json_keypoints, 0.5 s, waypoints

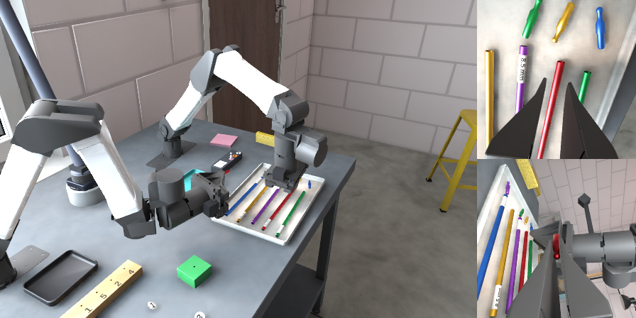R 352 107 107, 33 94 -1, 6 -1 100, 7. L 488 256 35, -1 17 -99, 100 -4 -2, 21. Camera 740 -556 581, -40 78 -49, 89 45 0
{"right": {"points": [312.0, -5.9, 107.8, 350.7, 107.5, 93.3, 352.3, 107.2, 120.2]}, "left": {"points": [489.9, 235.6, 153.2, 508.7, 254.7, 34.4, 467.6, 256.4, 35.3]}}

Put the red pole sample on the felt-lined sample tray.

{"right": {"points": [312.0, -5.9, 107.8, 350.9, 107.5, 96.8, 352.1, 107.3, 116.7]}, "left": {"points": [490.6, 232.7, 135.4, 509.5, 252.0, 16.7, 468.8, 253.8, 17.5]}}
